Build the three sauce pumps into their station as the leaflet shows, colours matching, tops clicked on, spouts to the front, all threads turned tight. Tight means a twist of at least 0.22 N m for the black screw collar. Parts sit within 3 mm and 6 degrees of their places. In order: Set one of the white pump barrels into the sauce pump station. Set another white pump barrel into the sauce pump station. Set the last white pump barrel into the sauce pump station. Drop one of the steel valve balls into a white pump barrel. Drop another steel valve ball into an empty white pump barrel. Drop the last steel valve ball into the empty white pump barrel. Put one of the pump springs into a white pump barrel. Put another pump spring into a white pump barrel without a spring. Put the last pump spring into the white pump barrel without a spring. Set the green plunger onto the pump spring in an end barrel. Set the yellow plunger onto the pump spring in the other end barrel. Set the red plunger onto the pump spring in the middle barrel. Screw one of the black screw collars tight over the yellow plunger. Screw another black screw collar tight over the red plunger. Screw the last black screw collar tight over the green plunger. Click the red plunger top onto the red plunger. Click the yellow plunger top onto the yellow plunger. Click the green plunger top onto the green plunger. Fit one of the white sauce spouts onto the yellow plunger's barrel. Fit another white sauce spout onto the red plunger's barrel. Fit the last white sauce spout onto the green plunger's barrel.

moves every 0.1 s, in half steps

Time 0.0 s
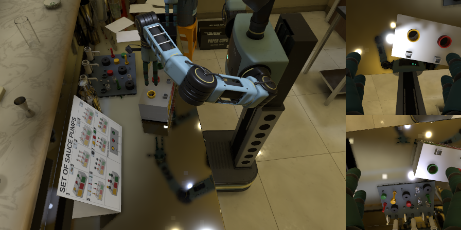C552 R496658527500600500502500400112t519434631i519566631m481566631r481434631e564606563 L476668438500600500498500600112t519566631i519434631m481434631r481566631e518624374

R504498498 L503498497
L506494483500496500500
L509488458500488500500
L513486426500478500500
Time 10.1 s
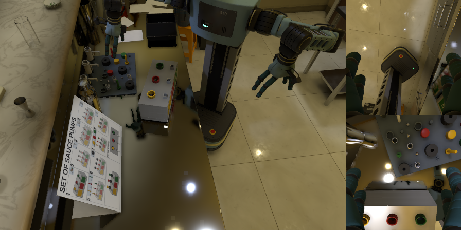C552 R428674490482598503515500599112t519436631i519565631m481565631r481435631e440637564 L594663410500600500404500473112t519566631i519434631m481434631r481566631e651638452

R420492489501484513500t500511500i500489500m500489500r500511500
R394502484500478517500t500511499i500489499m500489499r500511499
R380514482500474522500t500511500i500489500m500489500r500511500
R375524484500474522500t500511500i500489500m500489500r500511500
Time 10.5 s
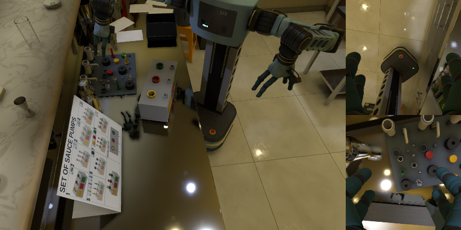C552 R411674487474597501503500600083t519451631i519550631m481550631r481450631e440637560 L594663410500600500404500473112t519566631i519434631m481434631r481566631e651638452

R377536483498474522500t500512500i500488500m500488500r500512500
R379546484498474522500t500512500i500489500m500489500r500511500
R386560486496476523500t500511500i500489500m500489500r500511500
R396574488496478521500t500505500i500495500m500495500r500505500
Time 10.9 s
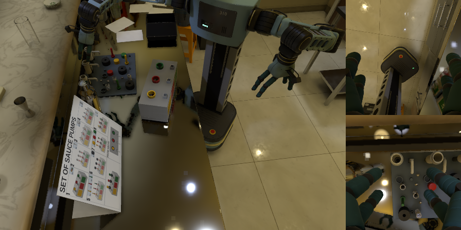C552 R389682484464593496488499599056t519465631i519538631m481538631r481462631e440640556 L594663410500600500404500473112t519566631i519434631m481434631r481566631e651638452

R415590491497482519500t500504500i500495500m500495500r500505500
R435600494497486514500t500501500i500498500m500498500r500502500
R462592496t500508498i500489498m500489498r500511498
R482574499496496506500t500501500i500497500m500497500r500503500
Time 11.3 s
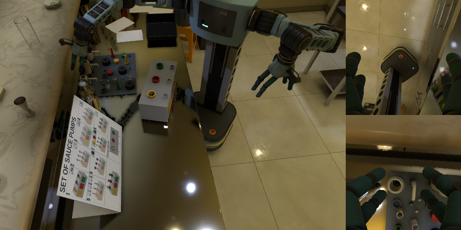C552 R376698482457590492480499598047t519469631i519532631m481532631r481468631e439646553 L594663410500600500404500473112t519566631i519434631m481434631r481566631e651638452

R496544502497498503500t500507499i500489498m500489498r500511498
Rt500497501i500502501m500502501r500498501
hold
Ri500505501m500505501r500495501
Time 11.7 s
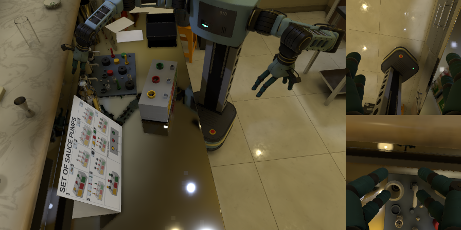C552 R376704482456589491479500598041t519471631i519528631m481528631r481472631e439648553 L594663410500600500404500473112t519566631i519434631m481434631r481566631e651638452

hold
hold
hold
R504504488
R505510476
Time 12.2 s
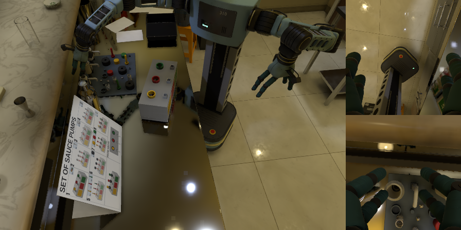C552 R376704481456589490479500598045t519469631i519531631m481531631r481469631e439649553 L594663410500600500404500473112t519566631i519434631m481434631r481566631e651638452

R507522474e508504467
R508532482e506504472
R505532491e504508483
R504526498
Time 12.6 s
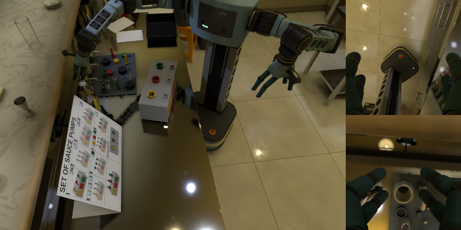C552 R377709477456589491479500598045t519469631i519531631m481531631r481469631e440649548 L594663410500600501404500473112t519566631i519434631m481434631r481566631e650638452

hold
hold
R501500502
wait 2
Rt500505500i500494500m500495500r500505500
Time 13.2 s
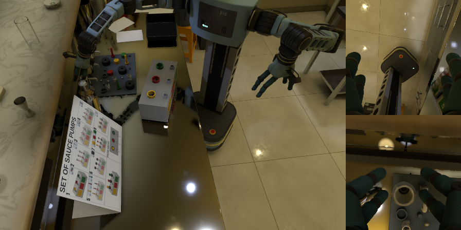C552 R377711477456589490479500598045t519469631i519531631m481531631r481469631e440650548 L594663410500600501404500473112t519566631i519434631m481434631r481566631e651638452

Ri500490500
Rt500505500i500494500m500494500r500506500
Rt500505500i500494500m500494500r500506500
Rt500506500m500494500r500506500
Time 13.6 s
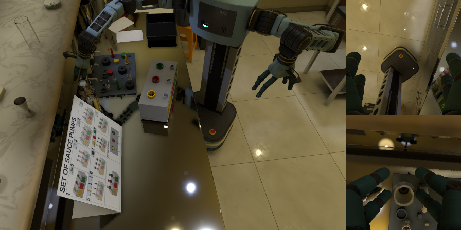C552 R377711477456589490479500598032t519475631i519524631m481525631r481475631e440650548 L594663410500600500404500473112t519566631i519434631m481434631r481566631e651638452

Rt500504499i500493498m500494498r500506498
Rt500512496i500481493m500482494r500518494
Rt500501500i500499500m500498500r500502500
R501494502i500504501
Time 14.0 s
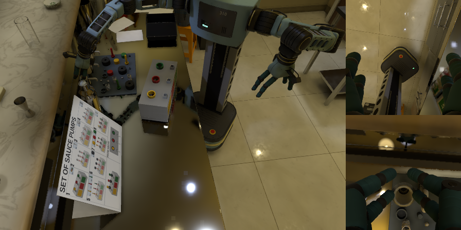C552 R377711477456589490479500598011t519484629i519512628m481521631r481479631e440650548 L594663410500600500404500473112t519566631i519434631m481434631r481566631e651638452

R501474502i500509503
R503448501m500498500r500502500
R505416502r500503500
R511394500500498500500m500497499r500503499
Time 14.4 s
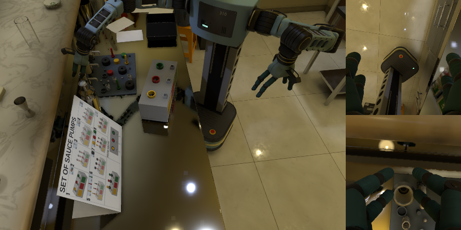C552 R377704477456589490479500598024t519480631i519520631m481522632r481478632e440648549 L594663410500600501404500473112t519566631i519434631m481434631r481566631e651638452

R533390491500496500500
R561398480500492500500m500496499r500503499
R588416471500490500500r500504499
R602432465502488499500
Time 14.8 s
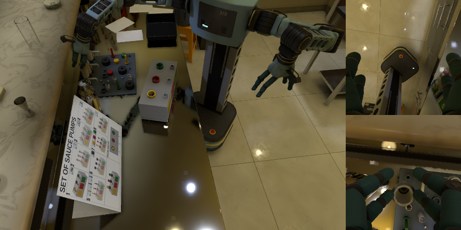C552 R385686474456589488475500597024t519480631i519520631m481522631r481478631e440641551 L594663410500600501404500473112t519566631i519434631m481434631r481566631e651638452

R611446464502488499500m500496499
R616456462502486499500
R618464461502486499500r500505499e510474487
R621470458501486497500m500495499
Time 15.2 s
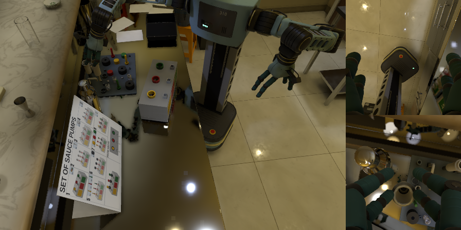C552 R405677467457589485467500594024t519480631i519520631m481522631r481478631e441637551 L594663410500600501404500473112t519566631i519434631m481434631r481566631e651638452

R622474459501486497500
R622476459499484498500
R622480459499484498500
R624484459501484497500r500505498
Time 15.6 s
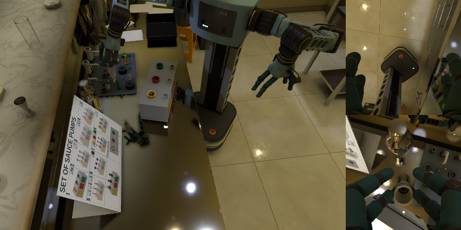C552 R426673460458589481459500591024t519480631i519520631m481522631r481478631e444633546 L594663410500600501404500473112t519566631i519434631m481434631r481566631e651638452

R624486459501486497500m500495499r500506498
R624488459501486497500e528478448
R622492459499486498500m500494498
R622494459500484500500
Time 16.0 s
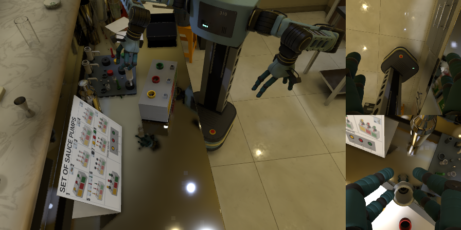C552 R447671452460589478451499587024t519480631i519520631m481522632r481479631e448630537 L594663410500600500404500473112t519566631i519434631m481434631r481566631e651638452

R618500461500484500500
R611504464499486498500
R582518473499490498500m500493498
R550526486499494498500
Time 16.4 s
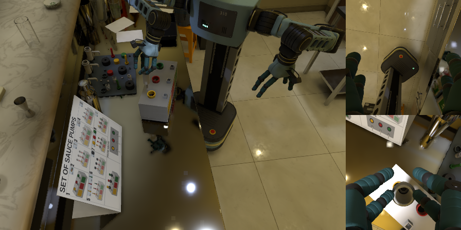C552 R467672445462589475444499583024t519480631i519520631m481521631r481479631e454628528 L594663410500600501404500473112t519566631i519434631m481434631r481566631e651638452

R522524495r500506498
R507512501
Rr500507498
hold
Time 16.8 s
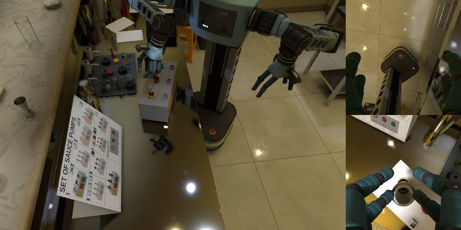C552 R470675444463589475443500582024t519480631i519520631m481521631r481479631e455629526 L594663410500600501404500473112t519566631i519434631m481434631r481566631e651638452

hold
hold
Rm500493498
R497498503
Rm500492498r500508498
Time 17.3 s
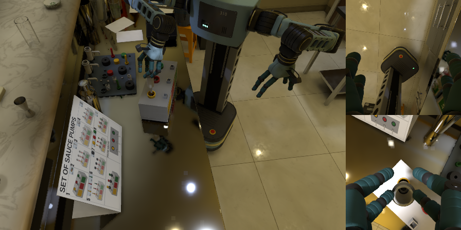C552 R470675444463589475443500582024t519480631i519520631m481521631r481479631e455629526 L594663410500600501404500473112t519566631i519434631m481434631r481566631e651638452

R497498503
hold
Rr500508499
hold
hold
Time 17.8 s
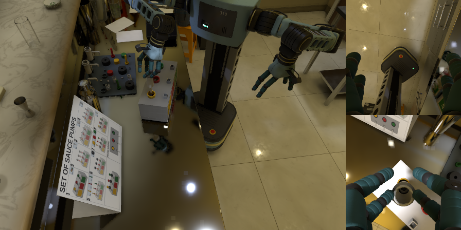C552 R469675444463589475443500582024t519480631i519520631m481521631r481479632e455629526 L594663410500600501404500473112t519566631i519434631m481434631r481566631e651638452

R498500501
R496504500501500497500
R496520500r500509497
R498536501
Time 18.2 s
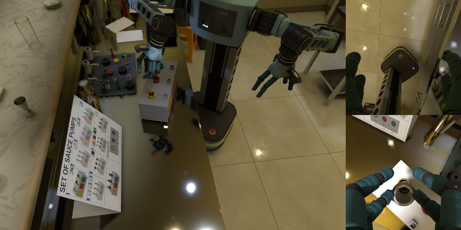C552 R469676443464590475443500582024t519480631i519520631m481521631r481479632e455630526 L594663410500600501404500473112t519566631i519434631m481434631r481566631e651638452

R499546503m500492498
R500546504
R500540504m500491498
R500534504
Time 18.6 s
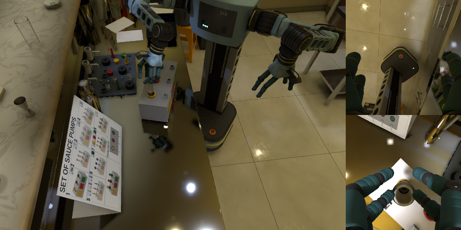C552 R469684443464590475443500582024t519480631i519520631m481521631r481479632e454633525 L594663410500600501404500473112t519566631i519434631m481434631r481566631e651638452

R500528504
R499524503r500509497
R499520503
R499514503m500490498
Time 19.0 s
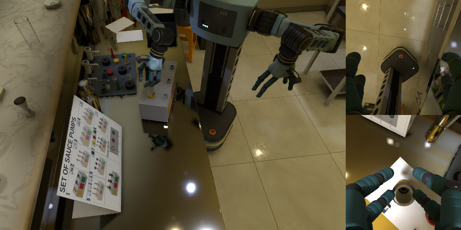C552 R469689443464590475443500582024t519480631i519520631m481521631r481479631e453635525 L594663410500600501404500473112t519566631i519434631m481434631r481566631e651638452

R502508504
Rm500490497
hold
hold
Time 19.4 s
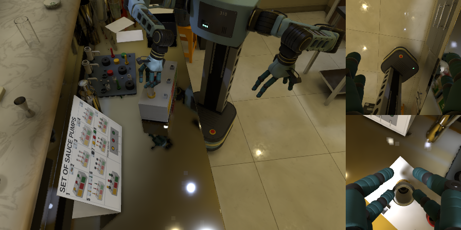C552 R469690443464590475443500582024t519480631i519520631m481521632r481479631e453636525 L594663410500600501404500473112t519566631i519434631m481434631r481566631e651638452

Rm500490497r500509496
R499502503
R499516503
R499536503e500510496
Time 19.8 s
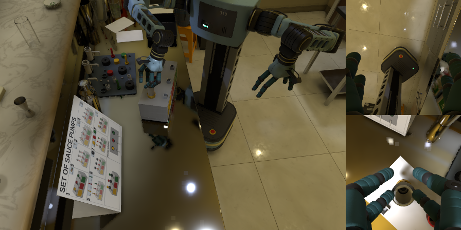C552 R469691443464590475443500582024t519480631i519520631m481521632r481479631e453636525 L594663410500600501404500473112t519566631i519434631m481434631r481566631e651638452

R499550503
R499556503m500490496r500510497
R500552504
R500542504
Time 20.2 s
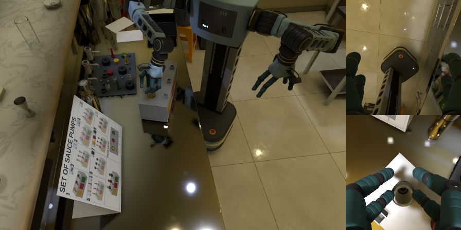C552 R469700443464590475443500582024t519480631i519520631m481521631r481479630e453639524 L594663410500600501404500473112t519566631i519434631m481434631r481566631e651638452

R500530504r500510498
R499518503
hold
Rr500511497
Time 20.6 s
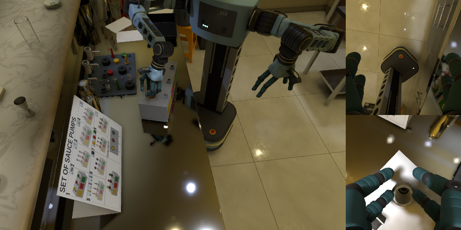C552 R469704443464590475443500582024t519480631i519520631m481520631r481478631e453641524 L594663410500600501404500473112t519566631i519434631m481434631r481566631e651638452

Rr500511497
R500500504
hold
Rt500494500i500506500m500497498r500505498
Rt500489500i500511500m500503499r500499499
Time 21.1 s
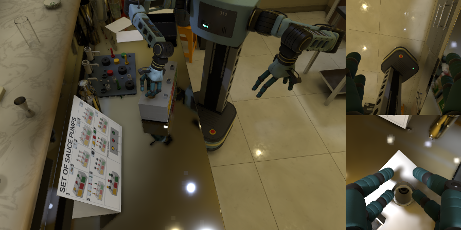C552 R469704443464590475443500582026t519479631i519521631m481521631r481479631e453641524 L594663410500600501404500473112t519566631i519434631m481434631r481566631e651638452

Rm500505499r500497499
Rm500506500r500496499
Rm500506500r500494500
Rm500506501r500493501
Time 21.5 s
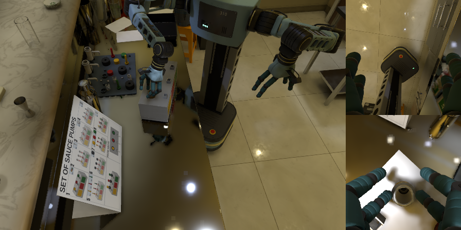C552 R469704443464590475443500582045t519469631i519531631m481527630r481475630e453641524 L594663410500600501404500473112t519566631i519434631m481434631r481566631e651638452

hold
hold
Rr500498500
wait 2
R497474503
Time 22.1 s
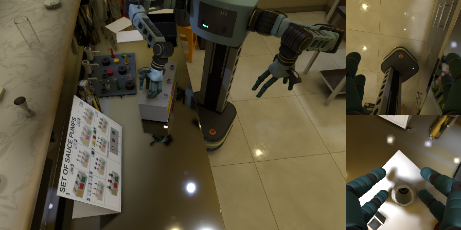C552 R469704443464590475443500582046t519469631i519531631m481530631r481469631e453641524 L594663410500600501404500473112t519566631i519434631m481434631r481566631e651638452

R490450508
R465434525500504500500
R434436546500508500500
R409450563500510500500
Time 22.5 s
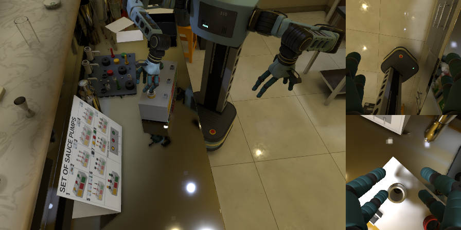C552 R464695447464590476444500583046t519469631i519531631m481530631r481469631e450637529 L595663410500600501404500473112t519566631i519434631m481434631r481566631e651638452

R396464572500512500500
R390476575500512500500e464498586
R388482575501512502500e469504584
R388488575501512502500e474504586
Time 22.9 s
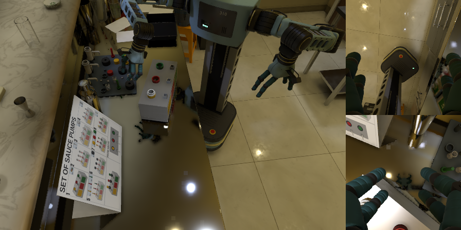C552 R445690459462590478450500587046t519469631i519531631m481530631r481469631e443637545 L594663410500600501404500473112t519566631i519434631m481434631r481566631e651638452

R388490575501514502500
R388494575500514500500
R391498577501514502500
R391500577501512502500
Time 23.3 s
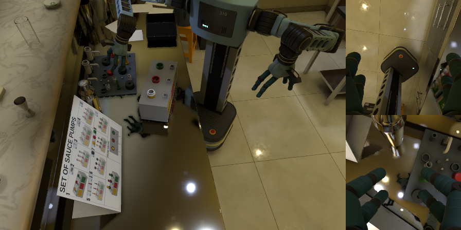C552 R425689472460590481457501590046t519469631i519531631m481530631r481469631e440640559 L594663410500600501404500473112t519566631i519434631m481434631r481566631e651638452

R390502575501512502500
R390504575501512502500
R390508575501514502500
R390510575501514502500
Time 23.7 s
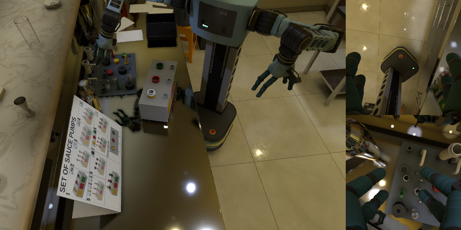C552 R406690485459590484464500593046t519469631i519531631m481530631r481469631e439644570 L594663410500600501404500473112t519566631i519434631m481434631r481566631e651638452

R390514575501514502500
R392518574499512503500
R394522573499512503500
R397532572499512503500e501508513
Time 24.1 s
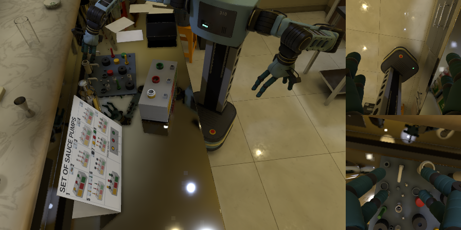C552 R386693498458590487471500596046t519469631i519531631m481530631r481469631e439647576 L594663410500600500404500473112t519566631i519434631m481434631r481566631e651638452

R407540564501510502500e499508503
R434546546501508502500e499508498
R464548528e498510494
R487536512e498508496
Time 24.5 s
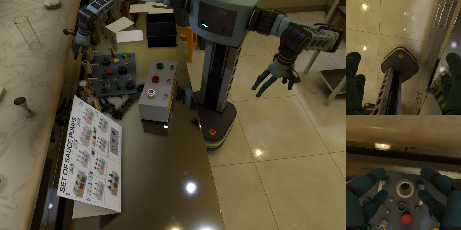C552 R373701507457590489476500597046t519469631i519531631m481530631r481469631e439648576 L594663410500600500404500473112t519566631i519434631m481434631r481566631e651638452

Re498504496
hold
hold
hold
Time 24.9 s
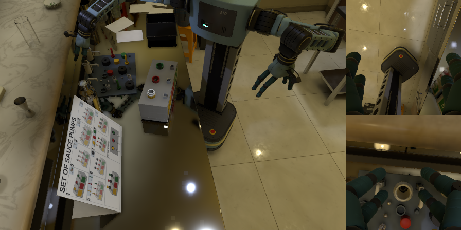C552 R372703507456589490476500597046t519469631i519531631m481530631r481469631e439649576 L594663410500600500404500473112t519566631i519434631m481434631r481566631e651638452

hold
hold
R504498498
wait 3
R505518502
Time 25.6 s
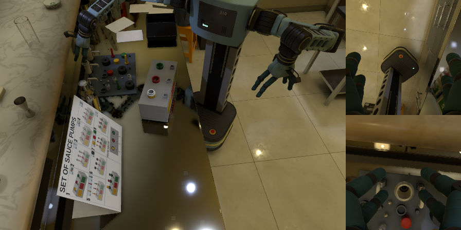C552 R373703507456589490476500597046t519469631i519531631m481530631r481469631e439649576 L594663410500600500404500473112t519566631i519434631m481434631r481566631e651638452

R506536504
R506546504
R503540503498500501500
hold
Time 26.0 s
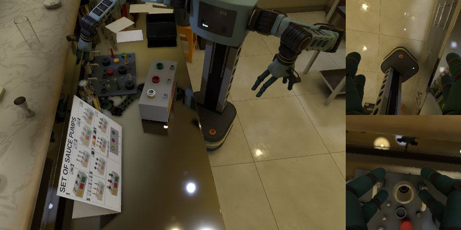C552 R373710507456589490476500597046t519469631i519531631m481530631r481469631e439650576 L594663410500600500404500473112t519566631i519434631m481434631r481566631e651638452

R501510502
hold
hold
R503498501
Rt500506500i500494500m500494500r500506500
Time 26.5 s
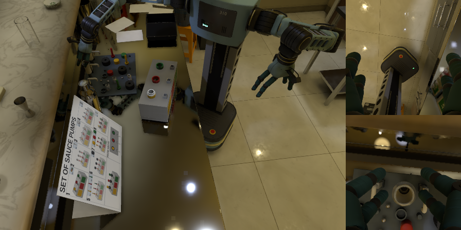C552 R373711507456589489476500597046t519469631i519531631m481530631r481469631e439651576 L594663410500600500404500473112t519566631i519434631m481434631r481566631e651638452

Rt500503500i500495500m500496500r500504500
Rt500512497i500481495m500482495r500519495
Rt500505500i500495500m500495500r500505500
Rt500504501i500496501m500496501r500504501
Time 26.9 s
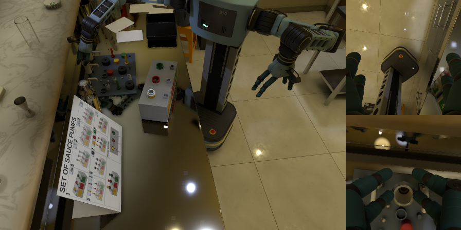C552 R373711507456589489476500597025t519478630i519520630m481522630r481478630e439651577 L594663410500600500404500473112t519566631i519434631m481434631r481566631e651638452

Rt500500501i500500501m500498501r500502501
Rt500511496i500482494m500481494r500519493
Rt500520491i500469485m500469485r500532484
R501494502t500516493i500475487m500472486r500529486
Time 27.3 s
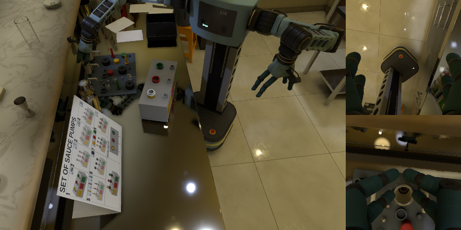C552 R373711507456589489476500597000t519490626i519503624m481520630r481480630e439651577 L594663410500600500404500473112t519566631i519434631m481434631r481566631e651638452

R501472502t500492504i500513505m500500501r500500501
R503442501r500499501
R508408499
R517388495m500499500
